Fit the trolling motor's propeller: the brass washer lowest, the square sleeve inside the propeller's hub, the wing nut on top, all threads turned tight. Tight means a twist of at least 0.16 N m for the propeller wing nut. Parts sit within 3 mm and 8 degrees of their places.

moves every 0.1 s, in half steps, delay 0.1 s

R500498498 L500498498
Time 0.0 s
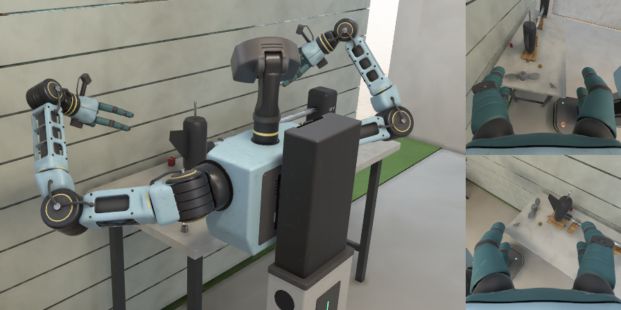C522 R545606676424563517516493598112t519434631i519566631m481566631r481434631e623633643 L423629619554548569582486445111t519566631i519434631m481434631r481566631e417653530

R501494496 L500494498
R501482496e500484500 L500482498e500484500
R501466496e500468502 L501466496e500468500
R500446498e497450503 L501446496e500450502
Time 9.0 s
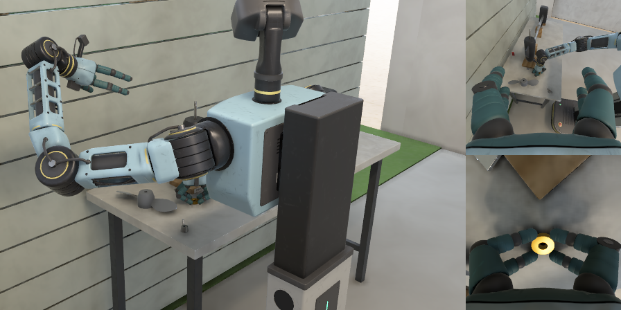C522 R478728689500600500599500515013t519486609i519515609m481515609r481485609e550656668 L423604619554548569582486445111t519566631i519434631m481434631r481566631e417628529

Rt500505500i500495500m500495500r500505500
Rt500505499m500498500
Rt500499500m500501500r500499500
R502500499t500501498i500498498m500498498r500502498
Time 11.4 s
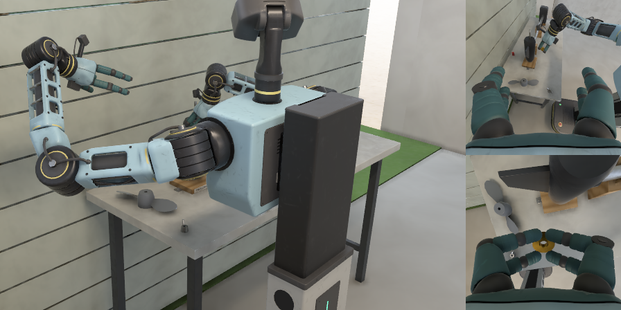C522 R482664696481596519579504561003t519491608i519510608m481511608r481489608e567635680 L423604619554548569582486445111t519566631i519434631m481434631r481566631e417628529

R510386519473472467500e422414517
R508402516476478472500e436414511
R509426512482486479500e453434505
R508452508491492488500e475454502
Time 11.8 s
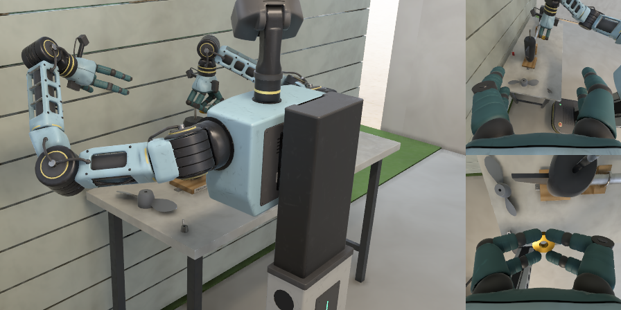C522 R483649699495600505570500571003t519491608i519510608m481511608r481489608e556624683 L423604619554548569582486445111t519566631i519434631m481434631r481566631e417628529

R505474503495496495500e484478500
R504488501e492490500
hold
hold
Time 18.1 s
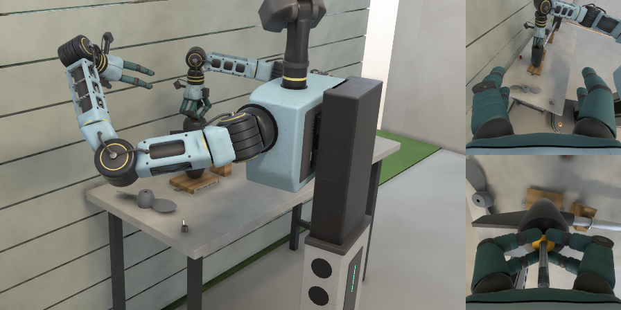C522 R475665726500600500554500584003t519491609i519510608m481511608r481489608e551620718 L434604633542548577591486460111t519566631i519434631m481434631r481566631e444628543

Ri500496498
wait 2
R501502498t500501499i500498499m500497498r500503498
Rt500501500i500501500m500501500r500501500
Rt500498500i500502500m500502500r500498500
Rt500495500i500505500m500505500r500495500
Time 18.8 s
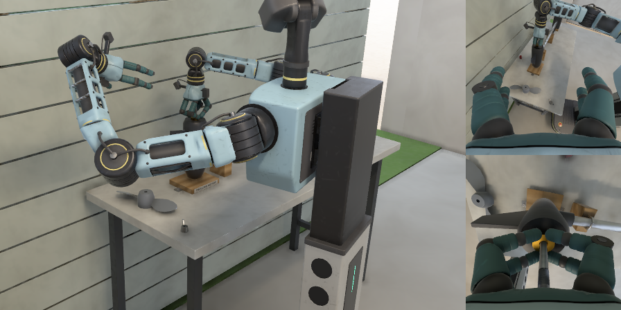C522 R475665726500600500554500584003t519491609i519510608m481511608r481489608e551620718 L434604633542548577591486460111t519566631i519434631m481434631r481566631e444628543

R503500499t500487500i500511500m500511500r500488500
Rt500487500i500513501m500513501r500487501
Rt500491500i500509501m500508501r500492501
hold
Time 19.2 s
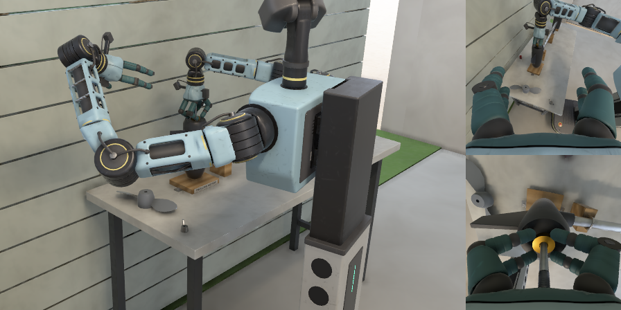C522 R475665726500600500554500584022t519481609i519519608m481519608r481481608e551620718 L434604633542548577591486460111t519566631i519434631m481434631r481566631e444628543

hold
hold
R501492498
R501480498
R503458499
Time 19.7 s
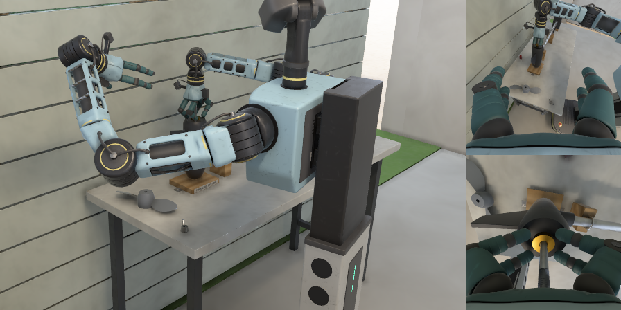C522 R475664726500600500554500584030t519477609i519523609m481523609r481477609e551620718 L434604633542548577591486460111t519566631i519434631m481434631r481566631e444628543

R503432499
R503410499
R502396496
R502390496e482446492
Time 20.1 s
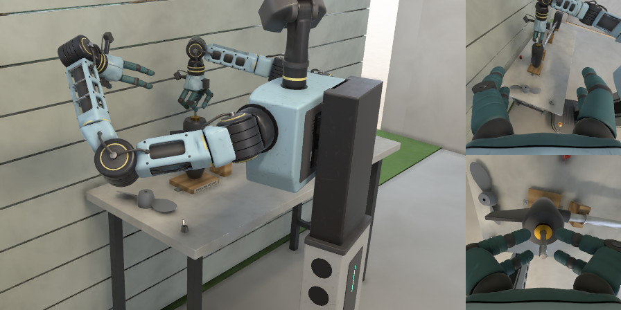C522 R475656726500600500554500584030t519477609i519523609m481523609r481477609e550617718 L434604633542548577591486460111t519566631i519434631m481434631r481566631e444628543

R502390496e482430490
R503402499e485428489
R503422499e490436489
R503446499e493456491
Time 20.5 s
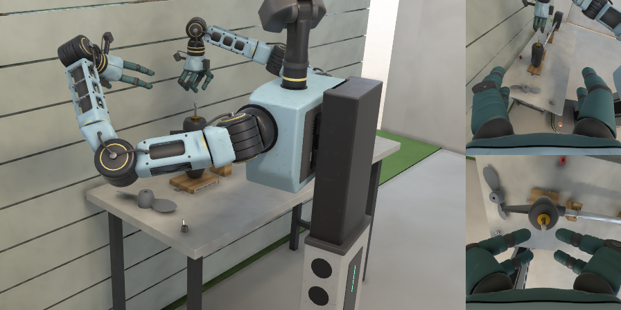C522 R475638726500600500554500584030t519477609i519523609m481523609r481477609e548607717 L434604633542548577591486460111t519566631i519434631m481434631r481566631e444628543

Re494474493
hold
hold
R503498499
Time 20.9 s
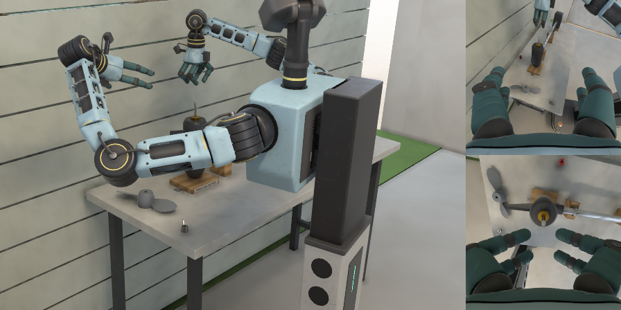C522 R475633726500600500554500584030t519477609i519523609m481523609r481477609e547602716 L434604633542548577591486460111t519566631i519434631m481434631r481566631e444628543

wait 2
Rt500498503i500502503m500502503r500498503
Rt500489513i500511513m500511513r500489513
Rt500476520i500526521m500526521r500473521
Rt500464518i500535519m500535519r500465519
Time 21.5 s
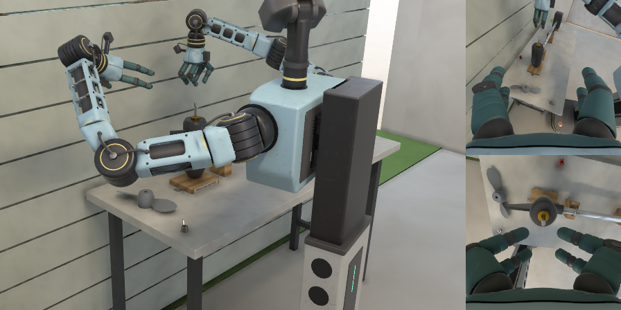C522 R475633726500600500554500584041t519471617i519528616m481528616r481472616e547602716 L434604633542548577591486460111t519566631i519434631m481434631r481566631e444628543

Rt500468510i500532511m500532511r500467511
Ri500519504m500519504r500481504
Rt500492500i500511500m500511500r500489500
Rm500505500
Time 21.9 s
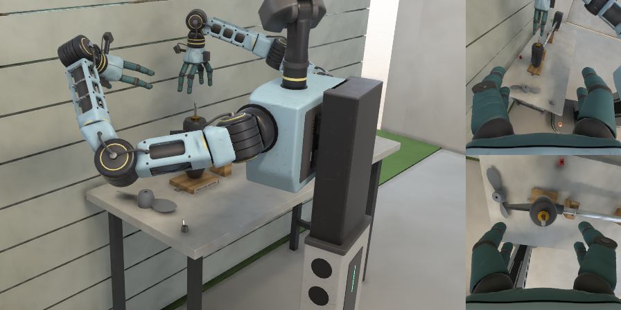C522 R475633726500600500554500584111t519435631i519562631m481562631r481438631e547602716 L434604633542548577591486460111t519566631i519434631m481434631r481566631e444628543

hold
B500496504
B502484517
B504469533
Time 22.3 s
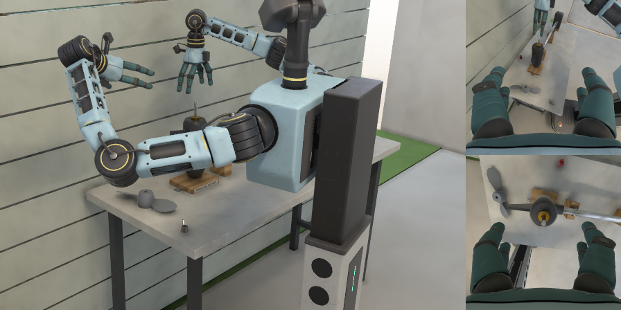C522 R474633726500600500553500585112t519434631i519566631m481566631r481434631e547602716 L434604632541548577591486461111t519566631i519434631m481434631r481566631e444628543

B507457546
B507453549
B506457544
B504469532
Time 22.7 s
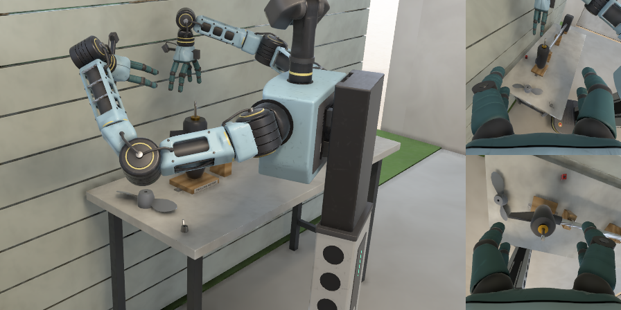C522 R466633731500600500544500590112t519434631i519566631m481566631r481434631e539602729 L436604633532549581595486471111t519566631i519434631m481434631r481566631e456628545

B502486515
hold
hold
hold
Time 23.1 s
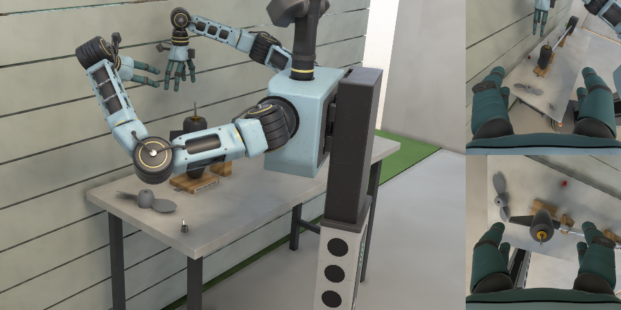C522 R461633733500600500539500592112t519434631i519566631m481566631r481434631e534601735 L437604633527548583596486476111t519566631i519434631m481434631r481566631e463628546

hold
hold
hold
hold
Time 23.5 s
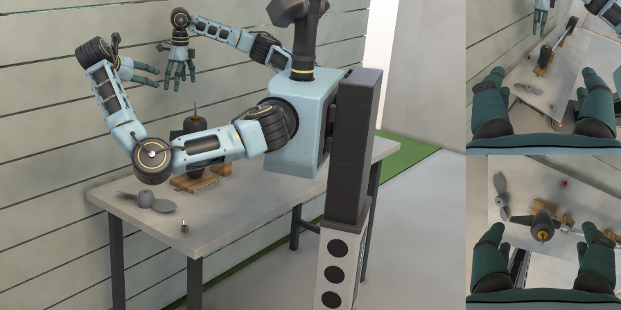C522 R461633733500600500539500592112t519434631i519566631m481566631r481434631e534602735 L437604634528549583596486476111t519566631i519434631m481434631r481566631e462628546

hold
hold
hold
hold
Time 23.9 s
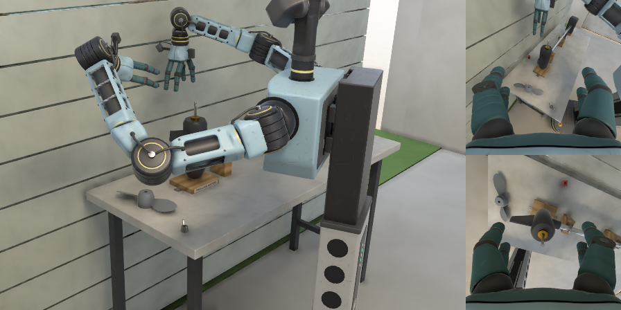C522 R461633732500600500539500592112t519434631i519566631m481566631r481434631e534602735 L437604633528548583596486476111t519566631i519434631m481434631r481566631e462628547

R501492506501500503500t500512500i500487500m500488500r500512500
R498490513506500506500
R492516531511500517500t500512500i500488500m500488500r500512500
R486554546518500526500t500511500i500489500m500489500r500511500
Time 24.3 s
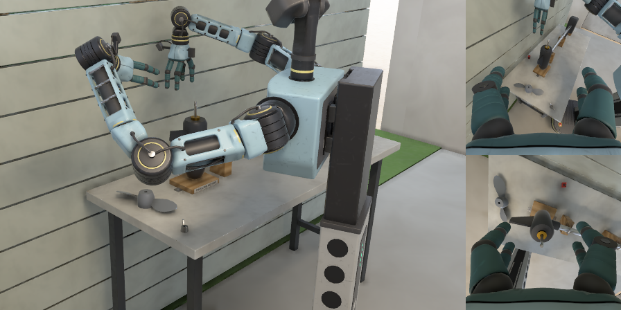C522 R461632733499600501539500592098t519443631i519558631m481558631r481442631e534601735 L437604633528548583596486476111t519566631i519434631m481434631r481566631e462628547

R482592557523498534500t500512500i500488500m500489500r500511500
R481612562525498538500t500512500i500488500m500489500r500512500
R481622562522498539500t500511500i500489500m500489500r500511500
R481628562521496538500t500512500i500489500m500489500r500511500
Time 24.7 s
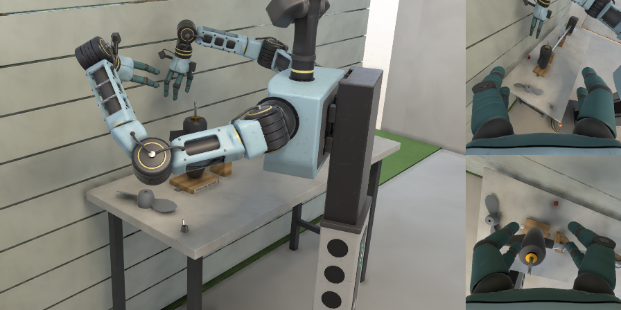C522 R457646743481597513539495592069t519458631i519543631m481545631r481456631e541607739 L437604634528548583596486476111t519566631i519434631m481434631r481566631e462628547

R481628562519496536500t500512500i500488500m500489500r500511500
R481630562517494533500t500511500i500488500m500488500r500512500
R481630562512494529500t500505500i500494500m500489500r500511500
R481630562507492526500t500504500i500495500m500495500r500505500
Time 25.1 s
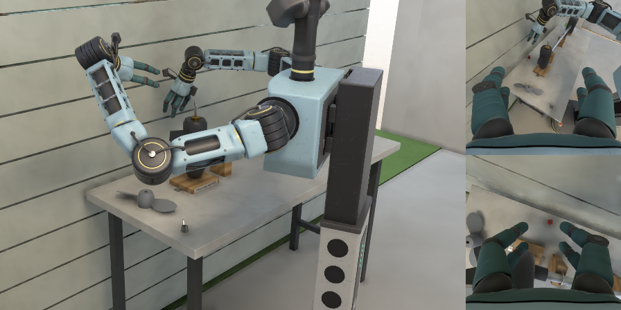C522 R453666753464591522538493592043t519471631i519531631m481532631r481468631e549615743 L437604633527548583596486476111t519566631i519434631m481434631r481566631e462628547

R481630562503492524500i500498500
R483632558500492522500t500508498i500489497m500491497r500509497
R487632549500492519500t500501499i500498499m500498499r500502499
R491628535498492518500t500499500i500499500m500498500r500501500e478548486
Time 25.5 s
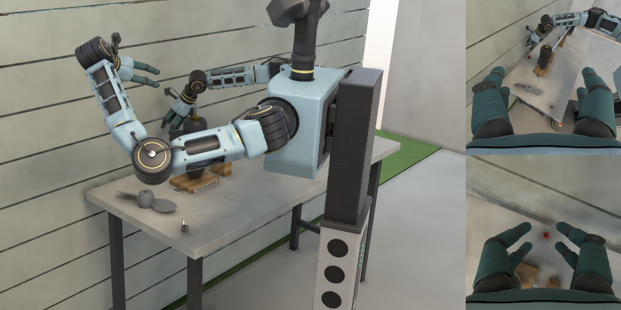C522 R449686763452585521535496594032t519476631i519525631m481526631r481475631e551623743 L437604634527549583596486476111t519566631i519434631m481434631r481566631e462628547

R496606521498494513500t500497501
R500578512499496509500m500501501
R499546504
hold
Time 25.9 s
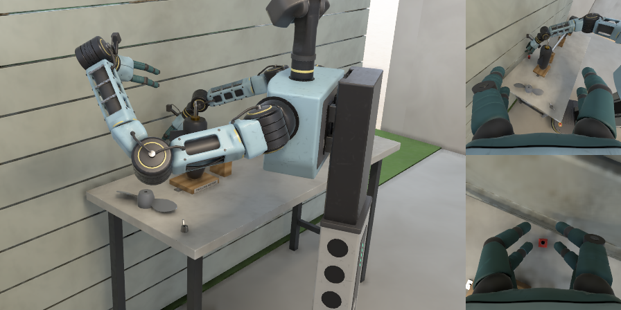C522 R448703767446582518532500595036t519474631i519526631m481526631r481474631e548629741 L437604634527549583596486476111t519566631i519434631m481434631r481566631e462628547

hold
hold
hold
hold
R502510497499504502500
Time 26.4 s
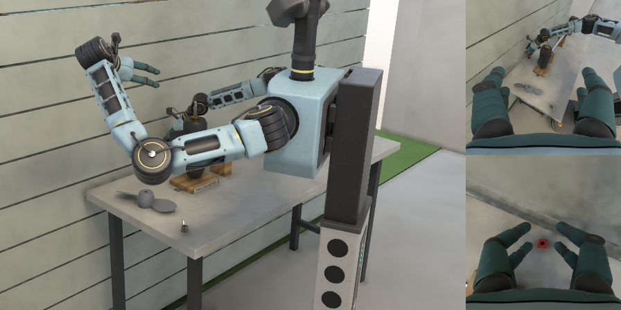C522 R448704767446582518531500595036t519474631i519526631m481526631r481474631e547631740 L437604634527548583596486476111t519566631i519434631m481434631r481566631e462628546

R499522497499510502500
R498542496500514500500
R498556496500514500500
R498558496500512500500
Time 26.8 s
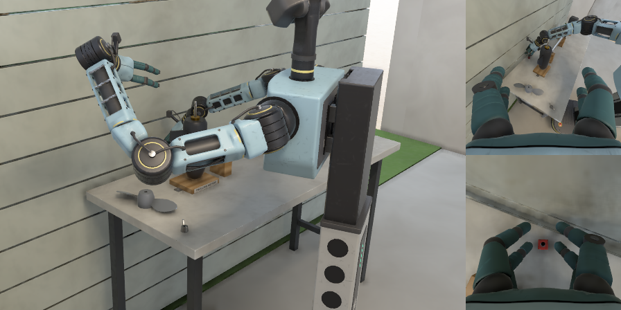C522 R447709767446582520536500593036t519474631i519526631m481526631r481474631e546632739 L437604634527548583596486476111t519566631i519434631m481434631r481566631e462628547

R499550497
R501530498
hold
R503504499
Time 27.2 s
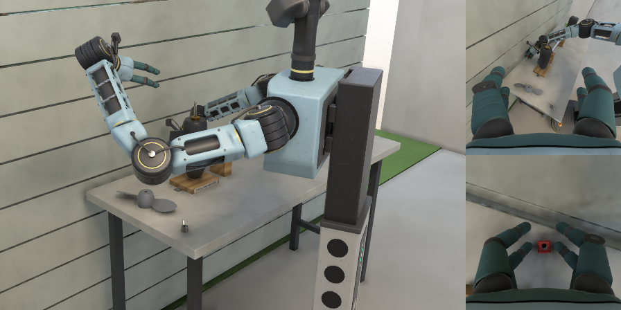C522 R447716767447582522540500592036t519474631i519526631m481526631r481474631e543636737 L437604634527548583596486476111t519566631i519434631m481434631r481566631e462628547

hold
hold
hold
Rm500492500r500508500
Rm500491502r500509502
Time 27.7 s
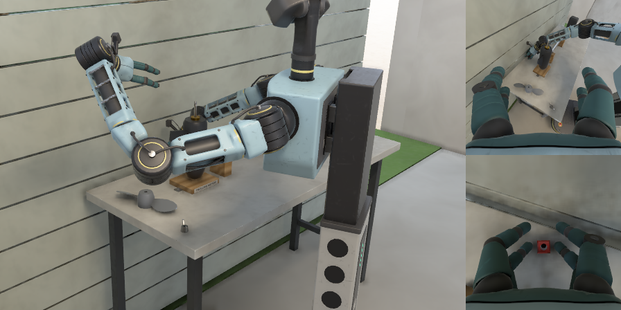C522 R447717767447582523540500592036t519474631i519526631m481526631r481474631e542636736 L437604634527548583596486476111t519566631i519434631m481434631r481566631e462628546

Rm500491501r500509501
Rm500490500r500510500
Rm500489499r500511499
Rm500487498r500512498
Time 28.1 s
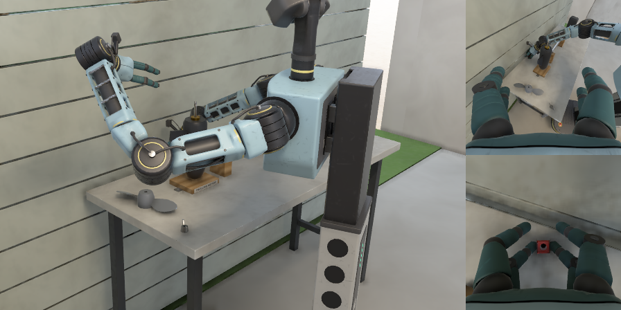C522 R447717767447582523540500592036t519474631i519526631m481517633r481483632e542636736 L437604634528548583596486476111t519566631i519434631m481434631r481566631e462628547

Rm500486497r500513498
Rr500514497
Rr500514496
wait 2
R504486501500498500500
R508470503500496500500
R514436504500494500500
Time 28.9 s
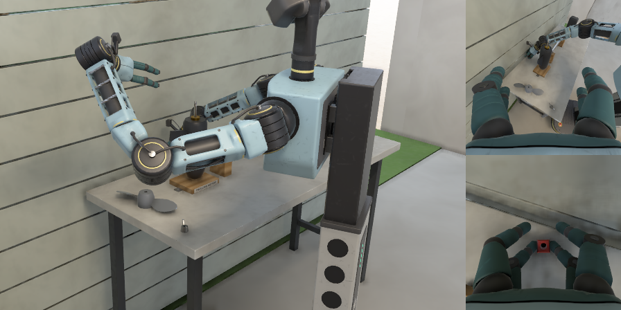C522 R447716767447582522540500592036t519474631i519526631m481516634r481484634e543636736 L437604633528548583596486476111t519566631i519434631m481434631r481566631e462628547

R524406504500492500500
R532380499500492500500
R535368497500492500500
R538362494500492500500
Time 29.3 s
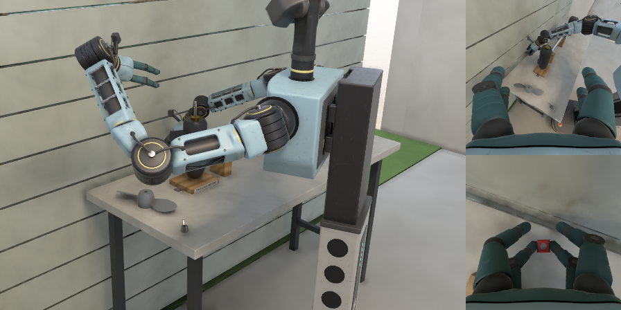C522 R450705768447582521536500593036t519474631i519526631m481516634r481484634e549630741 L437604634528548583596486476111t519566631i519434631m481434631r481566631e462628547

R539360492
R541360489
R541360484500500500500
R541362477500504500500
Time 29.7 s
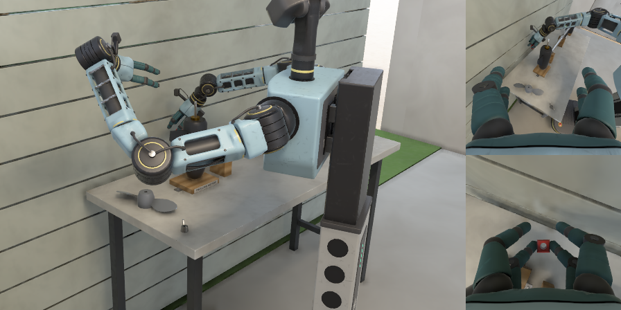C522 R456683767446582519533500594036t519474631i519526631m481516634r481484634e560622744 L437604634528548583596486476111t519566631i519434631m481434631r481566631e462628547

R541364470500508500500
R540368457498510499500
R541372445498514499500
R539378433498518499500
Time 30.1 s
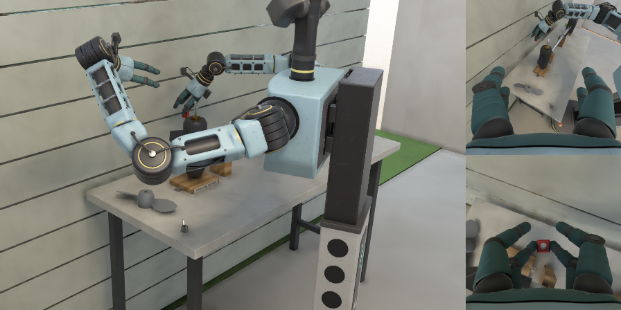C522 R461664764446581521536500593036t519474631i519526631m481516634r481484634e568617745 L437604634528548583596486476111t519566631i519434631m481434631r481566631e462628547

R538384420500522500500
R537394407501524498500e494474498
R536406394501528498500e477472499
R537422385499530497500
